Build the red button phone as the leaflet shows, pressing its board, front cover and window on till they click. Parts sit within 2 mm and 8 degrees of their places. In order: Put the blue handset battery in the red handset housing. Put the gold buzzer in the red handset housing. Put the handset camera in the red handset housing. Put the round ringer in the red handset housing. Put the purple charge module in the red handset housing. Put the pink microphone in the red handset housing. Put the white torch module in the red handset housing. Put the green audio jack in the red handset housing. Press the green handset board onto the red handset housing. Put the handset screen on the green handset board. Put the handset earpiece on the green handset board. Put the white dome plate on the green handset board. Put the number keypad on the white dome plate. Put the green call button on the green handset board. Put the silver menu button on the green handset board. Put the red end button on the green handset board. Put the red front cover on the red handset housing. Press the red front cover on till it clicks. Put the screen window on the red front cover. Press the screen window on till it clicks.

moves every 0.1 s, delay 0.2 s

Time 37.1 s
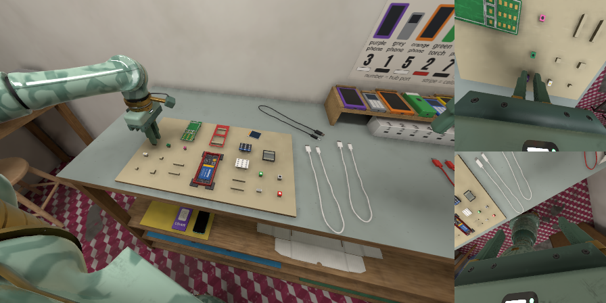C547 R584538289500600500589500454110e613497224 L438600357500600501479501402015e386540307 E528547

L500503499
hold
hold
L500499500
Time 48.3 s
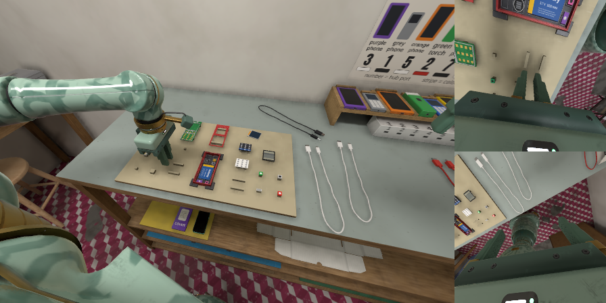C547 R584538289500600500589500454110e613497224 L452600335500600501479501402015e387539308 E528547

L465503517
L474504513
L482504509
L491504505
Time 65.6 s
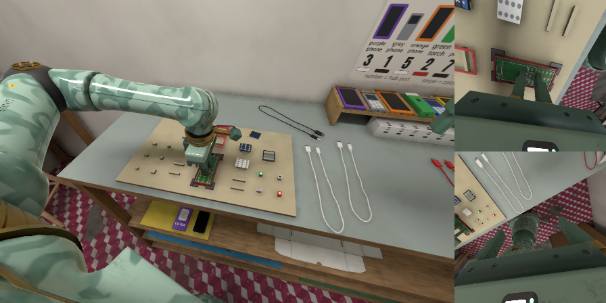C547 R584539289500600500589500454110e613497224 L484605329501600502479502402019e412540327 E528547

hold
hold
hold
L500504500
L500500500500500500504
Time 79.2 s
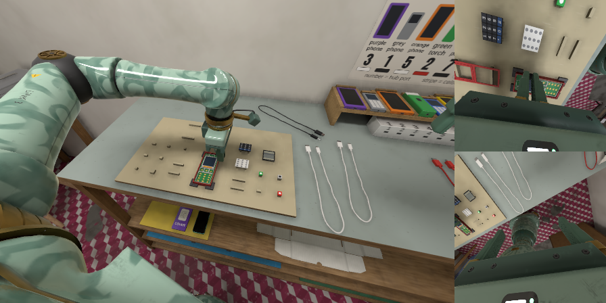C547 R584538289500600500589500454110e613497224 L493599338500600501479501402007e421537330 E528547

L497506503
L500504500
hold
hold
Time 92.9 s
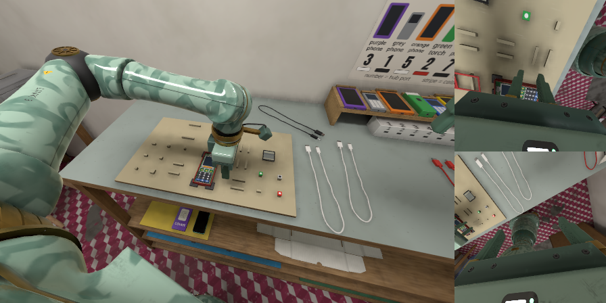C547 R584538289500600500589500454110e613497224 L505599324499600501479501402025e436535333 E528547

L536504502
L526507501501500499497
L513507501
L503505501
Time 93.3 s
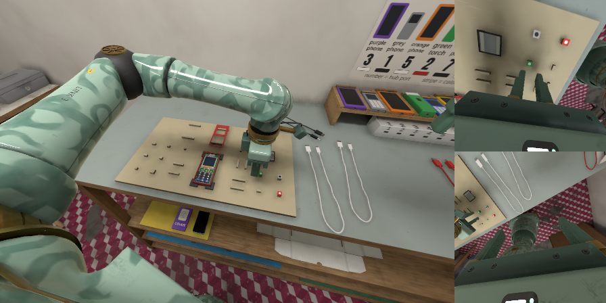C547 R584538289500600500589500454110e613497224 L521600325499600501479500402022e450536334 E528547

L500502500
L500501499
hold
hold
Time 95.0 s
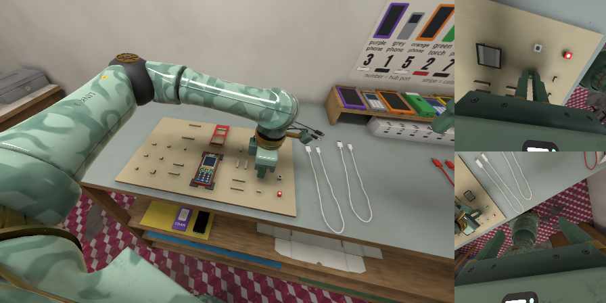C547 R584538289500600500589500454110e613497224 L524604326500600501479501402011e453539334 E528547

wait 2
L500494500
L498490500
L488490500
L476492501
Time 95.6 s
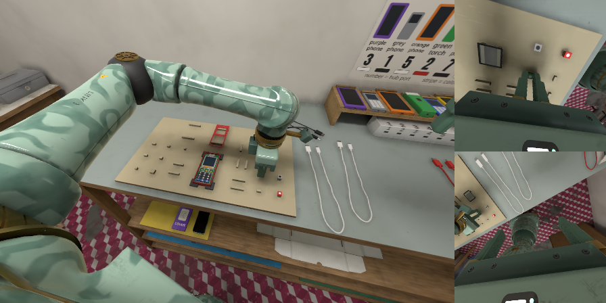C547 R584538289500600499589500454110e613497224 L524603326500600501479501402012e453538333 E528547

L464494503
L455496504
L451497504
L451499504
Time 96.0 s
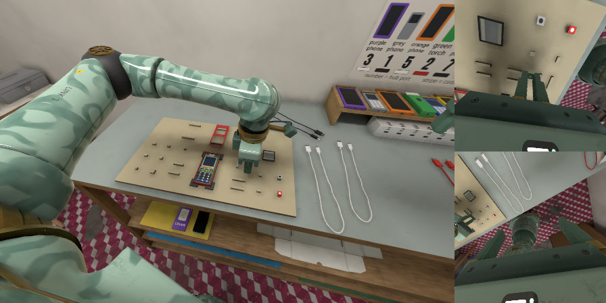C547 R584538289500600500589500454110e613497224 L512600327500600502479502402012e443536334 E528547

L451500504
L452501504
L461504503
L472507502
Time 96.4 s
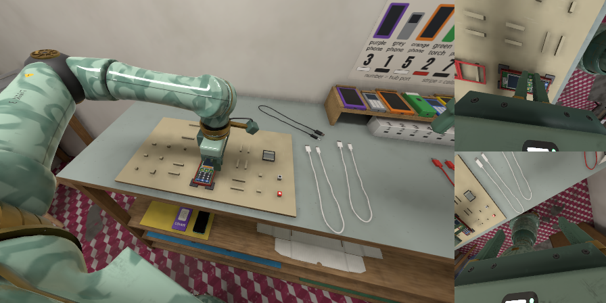C547 R584538289500600500589500454110e613497224 L491599329500600502479502402012e421536330 E528547

L485508501
L495507500
L500504500
hold
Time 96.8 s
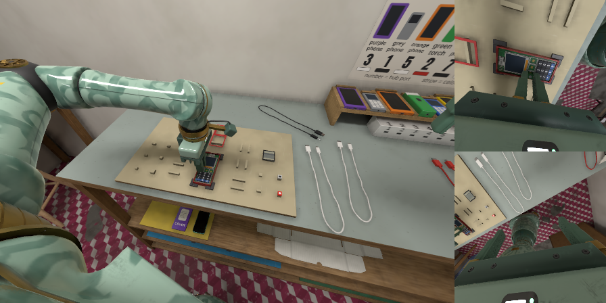C547 R584538289500600500589500454110e613497224 L480603329500600501479501402012e409538325 E528547

hold
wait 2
L499500499500500500510
L499500499500500500504
hold
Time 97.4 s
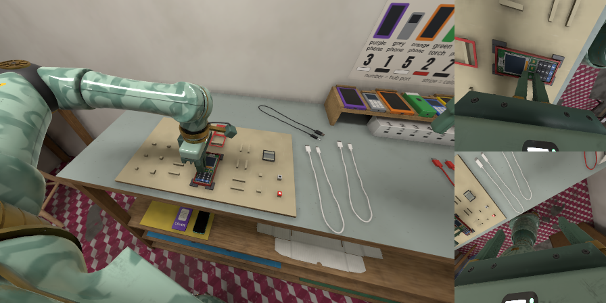C547 R584538289500600500589500454110e613497224 L481603330500600501479501402012e409539325 E528547

L500499500
hold
hold
hold
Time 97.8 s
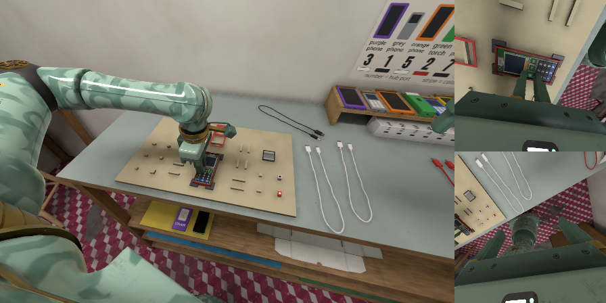C547 R584538289500600500589500454110e613497224 L480603330500600501479501402016e409539325 E528547

L500496499
L502493499500500500503
L509494499
L518496498
L530496496
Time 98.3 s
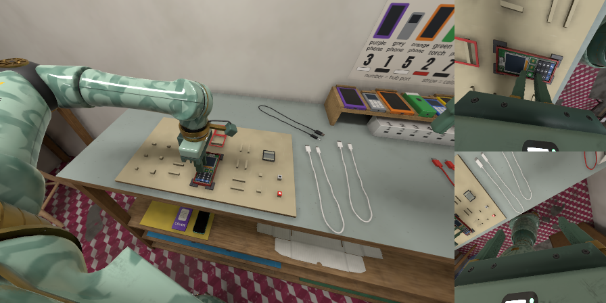C547 R584538289500600500589500454110e613497224 L481601329500600501479501402019e409538325 E528547

L539495494
L543496494
L545498494
L546500494
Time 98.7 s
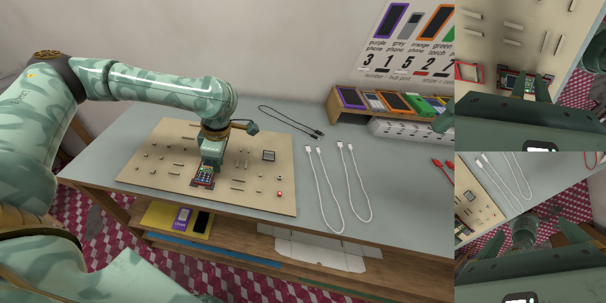C547 R584538289500600499589500454110e613497224 L496600328499600501479501402019e422536330 E528547

L546500494500500499500
L546499494
L546500494
L543502494
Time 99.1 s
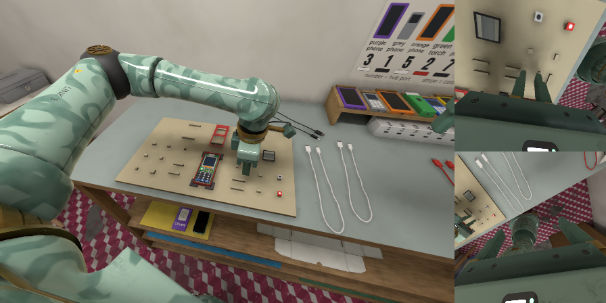C547 R584538289500600499589500454110e613497224 L516599325499600501479501402019e442535334 E528547

L539503495
L530503497
L519504498
L509504499
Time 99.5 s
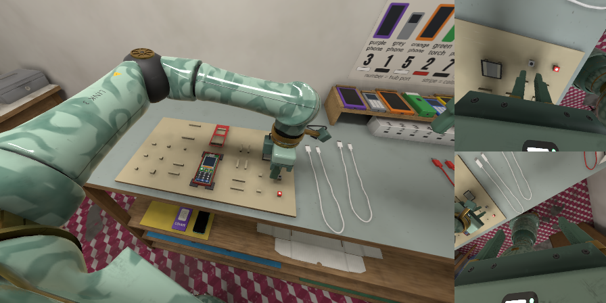C547 R584538289500600499589500454110e613497224 L534600323499600501479501402019e462536332 E528547

L503504499
L500503500
hold
hold
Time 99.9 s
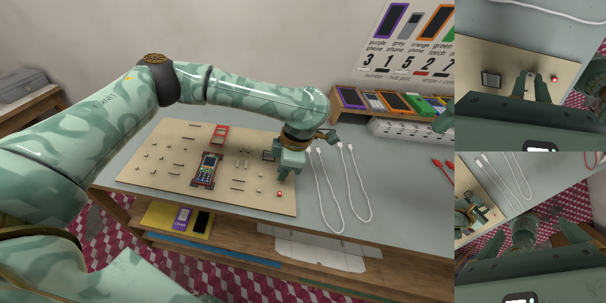C547 R584538289500600500589500454110e613497224 L538602323500600501479501402019e467538331 E528547

hold
hold
L499503499
L499505499500500500497
hold
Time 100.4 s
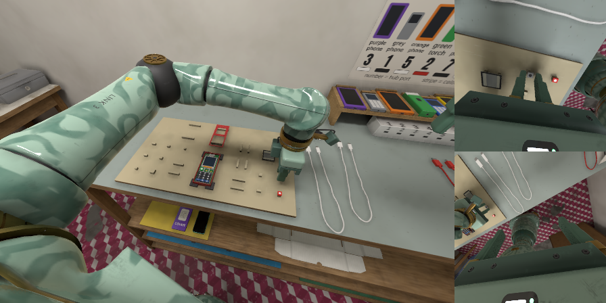C547 R584538289500600500589500454110e613497224 L538603323500600501479501402019e467538331 E528547

L500500500500500500497
hold
L500500499500500500497
hold
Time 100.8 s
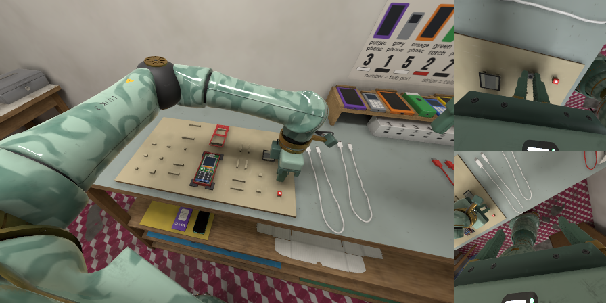C547 R584538289500600500589500454110e613497224 L538604323500600501479501402013e467539331 E528547

hold
L499500500500500500496
L499500500500500500509
hold
hold
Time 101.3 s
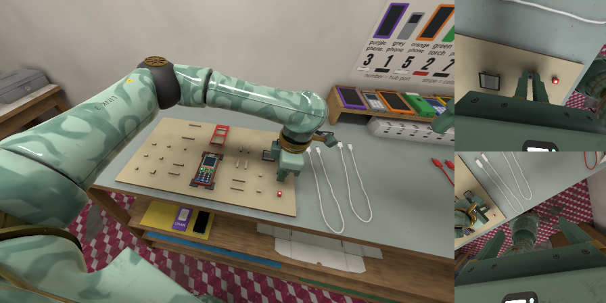C547 R584538289500600500589500454110e613497224 L538604323500600501479501402011e467539331 E528547

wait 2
L500495500
L498491500
L490490500
L479493502
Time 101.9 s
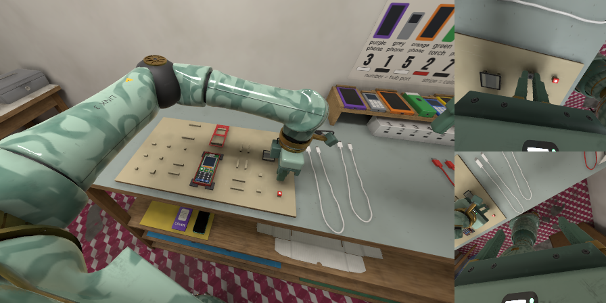C547 R584538289500600499589500454110e613497224 L538603323500600501479501402012e467539331 E528547

L465494503
L455494505
L449496505
L447499505
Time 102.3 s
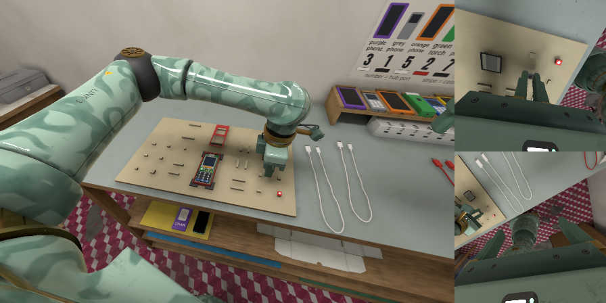C547 R584538289500600500589500454110e613497224 L526600324501600501479502402012e457536333 E528547

L447500506
L447500506
L450501505
L455503504
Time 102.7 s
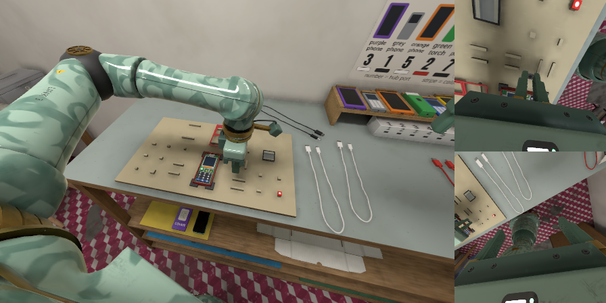C547 R584538289500600500589500454110e613497224 L503599327501600501479501402012e434535333 E528547

L465505503
L477505502
L488506501
L496506501
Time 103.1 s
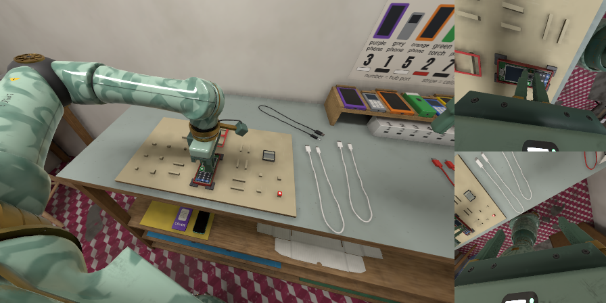C547 R584538289500600500589500454110e613497224 L486601328500600501479501402012e415537328 E528547

L500504500
hold
L500500499
hold
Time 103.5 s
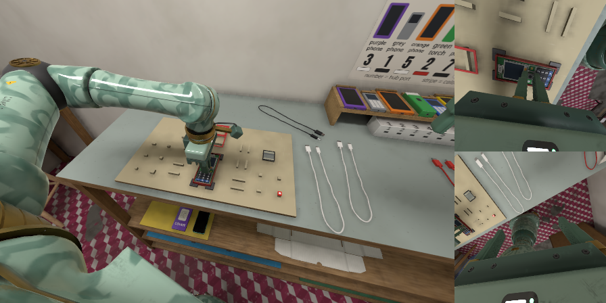C547 R584538289500600500589500454110e613497224 L484603329500600501479501402012e412538327 E528547

hold
L500500500500500499510
L500500500500500500504
hold
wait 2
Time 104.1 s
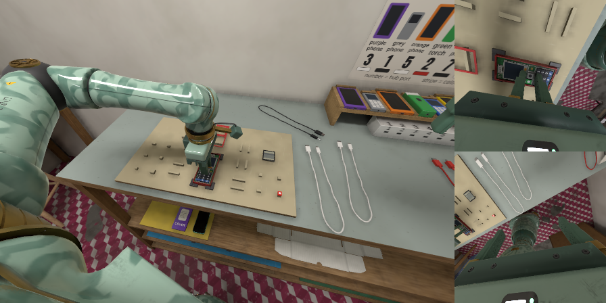C547 R584538289500600500589500454110e613497224 L484603329500600501479501402016e412539327 E528547

hold
L500496499
L501493499500500499503
L509493496
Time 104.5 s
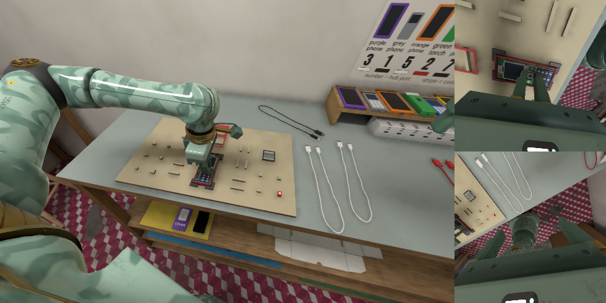C547 R584538289500600500589500454110e613497224 L484603329500600501479501402016e412539327 E528547

L520495492
L532495487
L541496483
L547497482
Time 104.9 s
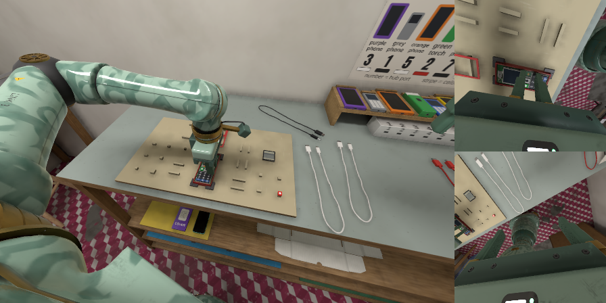C547 R584538289500600500589500454110e613497224 L491600326501600501479501402019e417537328 E528547

L549498481500500500500
L550499480
L550500480
L547501482
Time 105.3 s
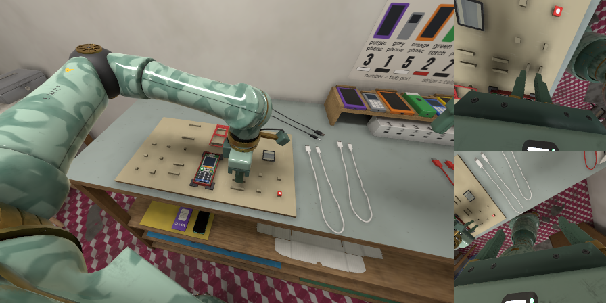C547 R584538289500600499589500454110e613497224 L511599318500600501479501402019e438535334 E528547

L542502484
L532504487
L521505491
L510505496
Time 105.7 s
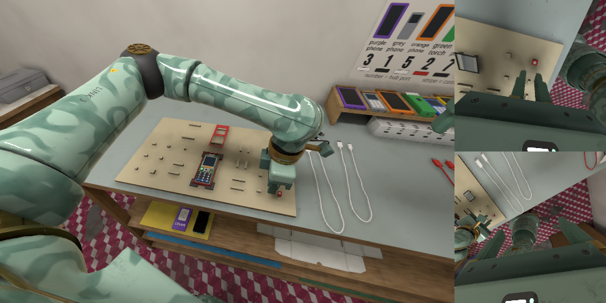C547 R584538289500600499589500454110e613497224 L531600311500600501479501402019e461534332 E528547

L503505499
hold
hold
L499500500
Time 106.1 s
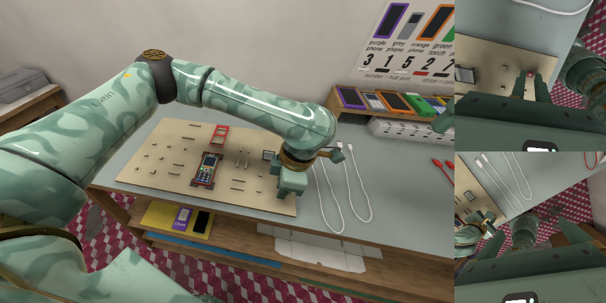C547 R584538289500600500589500454110e613497224 L535603309500600501479501402019e467536331 E528547

hold
hold
L500499500
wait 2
L500502500
L500504499501501500497
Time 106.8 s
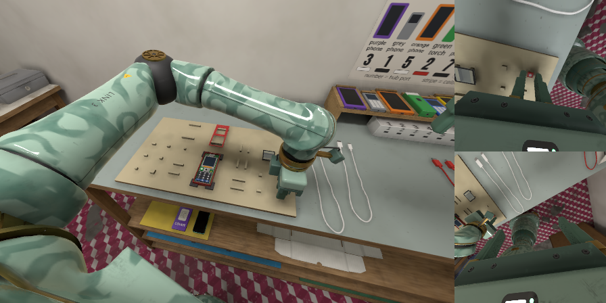C547 R584538289500600500589500454110e613497224 L535603309500600501479501402019e467536331 E528547

L500503499
L499501499500500500497
hold
L500500500500500500497
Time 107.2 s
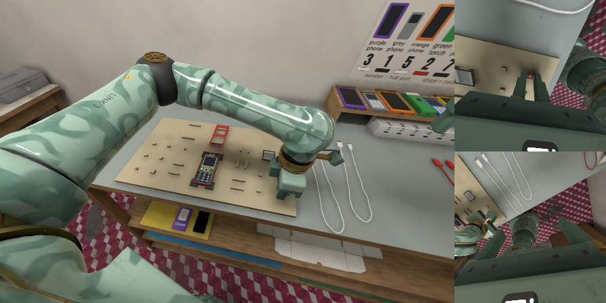C547 R584538289500600500589500454110e613497224 L535604309500600502478502402013e467537331 E528547

hold
hold
hold
L499495499
L498490500
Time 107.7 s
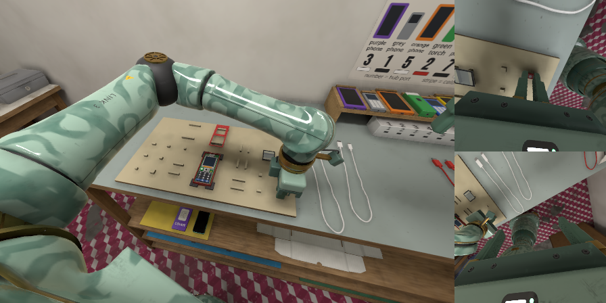C547 R584538289500600500589500454110e613497224 L535604309500600502478502402012e467537331 E528547

L491490503
L481493507
L469495512
L460495515
